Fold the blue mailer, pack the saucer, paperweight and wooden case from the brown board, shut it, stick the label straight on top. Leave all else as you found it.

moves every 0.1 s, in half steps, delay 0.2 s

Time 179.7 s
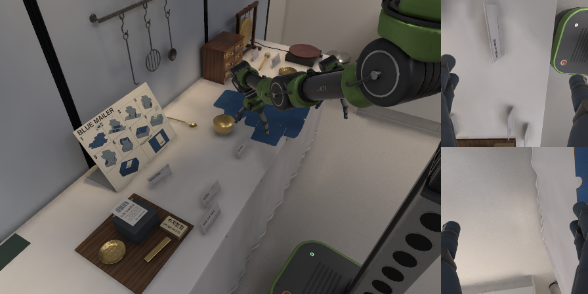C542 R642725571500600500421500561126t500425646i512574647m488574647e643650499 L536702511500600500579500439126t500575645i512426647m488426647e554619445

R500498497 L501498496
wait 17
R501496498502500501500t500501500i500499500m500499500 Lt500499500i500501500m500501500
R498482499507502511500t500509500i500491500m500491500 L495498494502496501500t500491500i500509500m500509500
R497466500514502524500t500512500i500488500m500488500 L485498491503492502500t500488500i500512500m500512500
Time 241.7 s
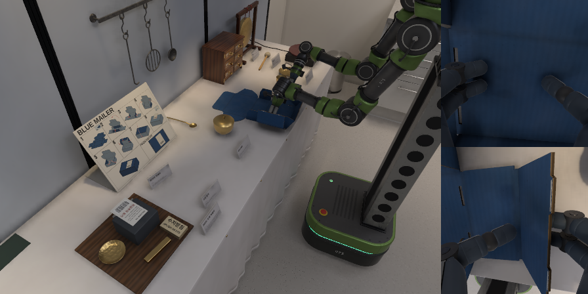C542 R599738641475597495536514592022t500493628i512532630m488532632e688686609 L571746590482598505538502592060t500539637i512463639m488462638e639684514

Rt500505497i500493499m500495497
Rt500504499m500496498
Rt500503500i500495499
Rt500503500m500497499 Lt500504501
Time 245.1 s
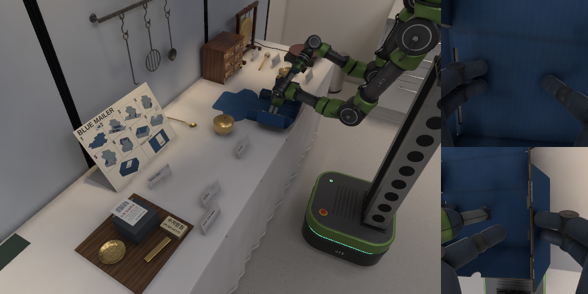C542 R590711619460592505535510593037t500479630i512528631m488538637e694688602 L571746590481598505538502592060t500539637i512463639m488462638e639684514

R483480519502502494500i500496500m500494495
R458498525506504489500m500494496
R425510535511506483500m500494498
R400518547513506477500m500494499
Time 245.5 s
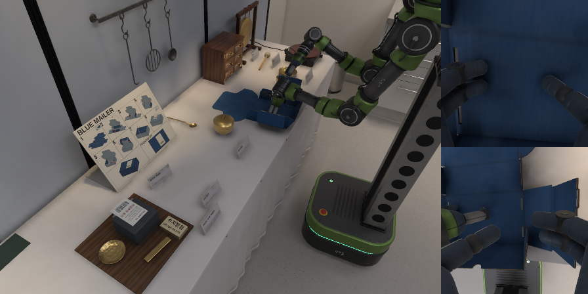C542 R589706622463593506536509593035t500477629i512524631m488533632e691687603 L571746590481598505538502592060t500539637i512463639m488462638e639684514

R390522551515508474500m500493500 Lm500503502
R398534547514508473500m500494500
R422552536508506471500
R449574524500502470500
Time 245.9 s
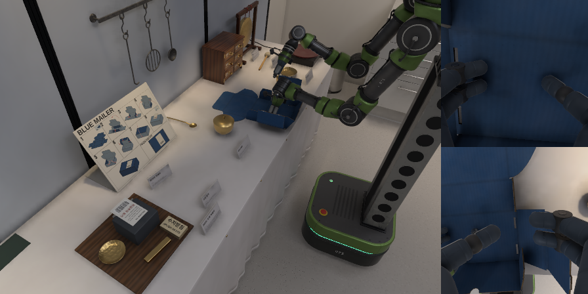C542 R571710631477596515540495592030t500477629i512523631m488525631e669680610 L571746590482598505538502592060t500539637i512463639m488462638e639684514

R473598515493500469500m500499500 Lt500501502
R489608507491500473500
R499604502492500481500
R500590500
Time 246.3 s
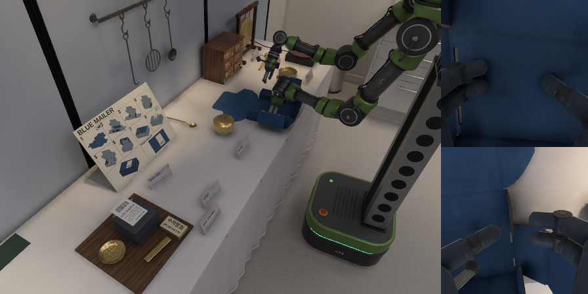C542 R565722634493599514540490591029t500477629i512523631m488523631e658674613 L571746590482598505538502592060t500539637i512463639m488462638e639684514

R501574498
R500554500 Lt500502501
R500532500
hold
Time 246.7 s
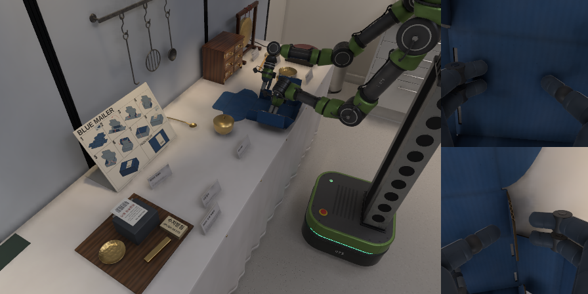C542 R565737634499599512539489591029t500477629i512523631m488523631e653671615 L571746590482598506538502592060t500539637i512463639m488462638e640684514

hold
Lm500504503
hold
Rt500502500i500498500m500497500
Rt500505500i500495500m500495500
Rm500495500 Lt500501501
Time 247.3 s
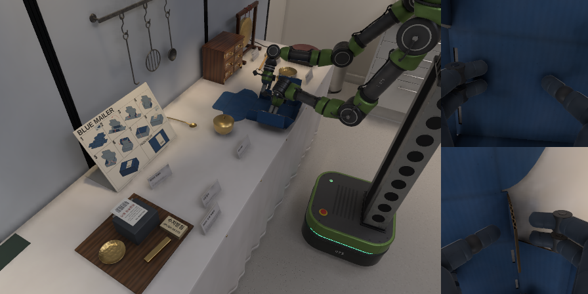C542 R565740634499599512539490591029t500477629i512523631m488523631e653671615 L571746590482598505538502592060t500539637i512463639m488462638e640684514

Rt500505500i500495500m500495500
Rt500505500i500495500m500495500
Rt500505500i500495500m500495500
Rt500505500i500495500m500495500
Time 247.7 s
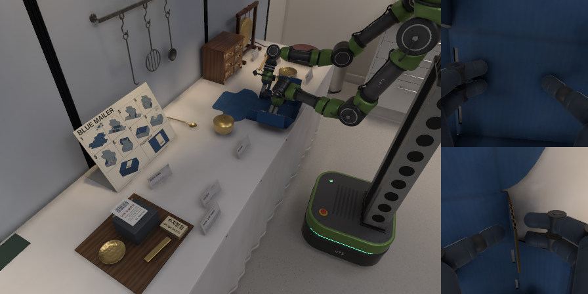C542 R565740634499599512539490591018t500482629i512518631m488517631e653671615 L571746590482598505538502592060t500539637i512463639m488462638e639684514

Rt500505500i500495500m500495500
Rt500505500i500495500m500495500 Lm500504502
Rt500505500i500495500m500495500
Rt500505500i500495500m500495500
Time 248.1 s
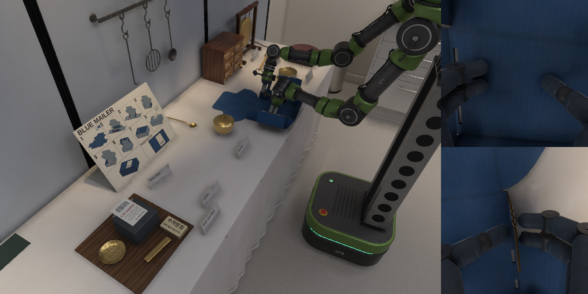C542 R565740634499599512539490591006t500489629i512512631m488511631e653671615 L571746590482598505538502592060t500539637i512463639m488462638e639684514

Rt500501500i500495500m500499500
Rt500504497i500497498m500496498
Rt500510492i500493495m500492495
Rt500515488i500489492m500488492
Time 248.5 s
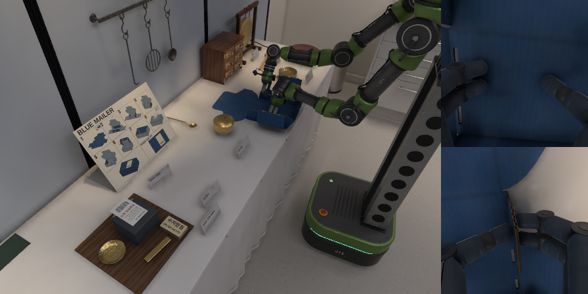C542 R565739634499599512539490591000t500491630i512508632m488508631e653671615 L571746590482598505538502592060t500539637i512463639m488462638e639684514

hold
Rt500514490
R505494496502500504500
R512488494504500508500
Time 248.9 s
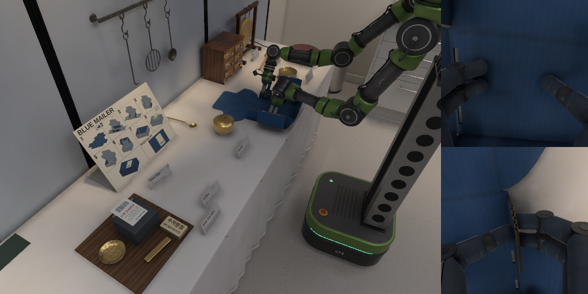C542 R565740634499599512539490591000t500493628i512507630m488507630e653671615 L571746590482598505538502592060t500539637i512463639m488462638e639684514

R522484492505500514500
R530482488508500516500 Lt500500501
R534484486507500518500
R537488481507500518500 Lm500505502
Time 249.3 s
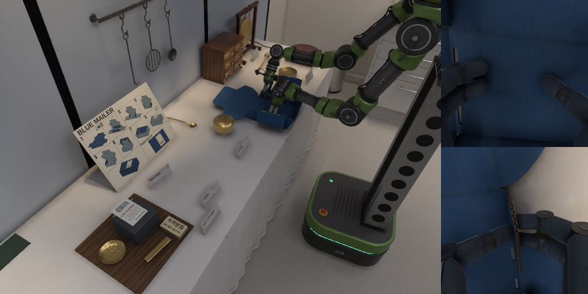C542 R567738633494599514540490591000t500493628i512507629m488507630e657674613 L571746590482598505538502592060t500539637i512463639m488462638e640684514

R539494479507500518500
R542500479508500516500i500490495m500488491
R542506479508500516500
R542512479508500516500
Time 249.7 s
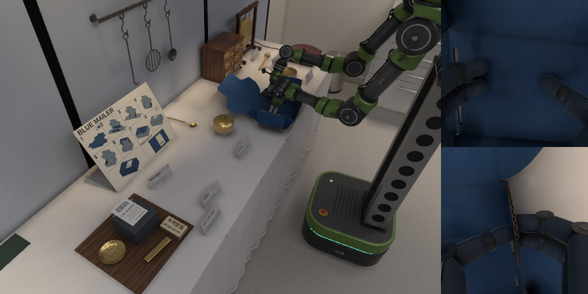C542 R572736631482597518541490591000t500493628i512507628m488507631e669680609 L571746590482598505539502592060t500539637i512463639m488462638e640684514

R540516478508500516500
R537518481507500513500
R529518485504500508500t500512492i500490496m500487490
hold
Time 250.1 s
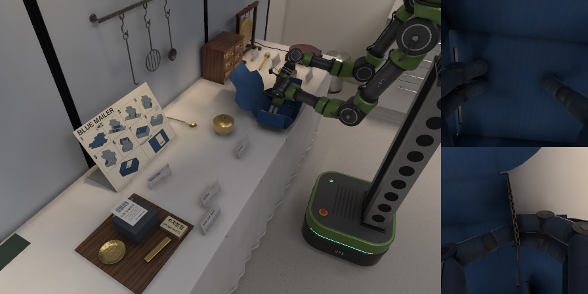C542 R578736628471593524542490590000t500494627i512508628m488507631e683686604 L571746590482598505539502592060t500539637i512463639m488462638e639684514

hold
hold
hold
L506508495502498501500t500507509i500497506m500502509
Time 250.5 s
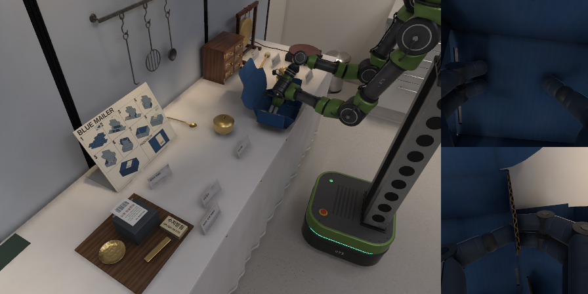C542 R580737627469592525543490590000t500494627i512508628m488507631e686686603 L571746590482598505539502592060t500539637i512463639m488462638e639684514

R505512496 L515488494503496502500t500507510m500502510
R511516493500500500500t500512493i500490497m500486489 L527456491505492504500t500508510i500496506m500501510
R517522491502500504500 L543428487508488503500t500507505i500496503m500494507
R525528487502500507500 L552402485516482499500t500502501i500497502m500493504
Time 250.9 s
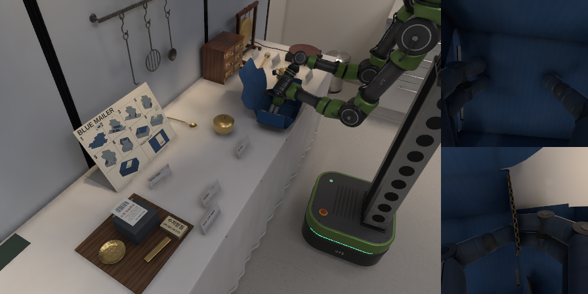C542 R580737627468592525543491590000t500494627i512508628m488507631e687687603 L573744589481598506537502593067t500545647i512459645m488463647e642685512

R528532486504500508500 L563398481521476493500t500499498m500495499
R528534486504500508500 L569410480527468485500t500498497m500498496
R524534488504500508500t500510495i500489496m500485488 L574424479532462479500
R518528493504500505500 L576440478535458474500
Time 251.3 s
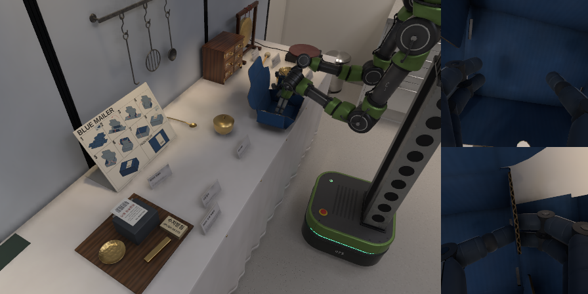C542 R583739625463589527543491590000t500494626i512508629m488508631e693688600 L582728587482597514525491596073t500546647i512456646m488457649e651688505

L578456474536456473500
L579478473540458475500m500499500
L578500472540458481500
R504514498 L561522477535464487500
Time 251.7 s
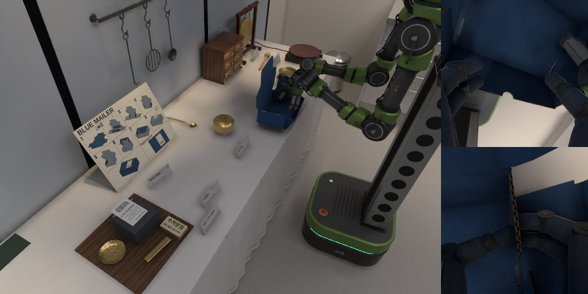C542 R584741625460587529544490589000t500494626i512508629m488508631e697688599 L595720583490595530498469595073t500545645i512456646m488456647e664689493

L538538484529472492500
L508544496522482497500
Rt500510496m500484487 L484540505516490499500
L467528513509494502500
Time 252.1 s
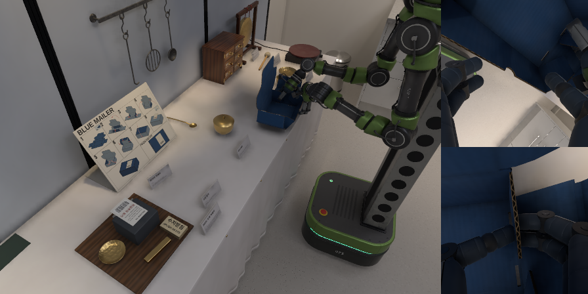C542 R585741624460587529544490589000t500494626i512508629m488508631e697688599 L603723581489589544481454587073t500545645i512456646m488456647e674687483

L461514515506498502500
L469504501
L482498481504502501500
L492494448506504502500
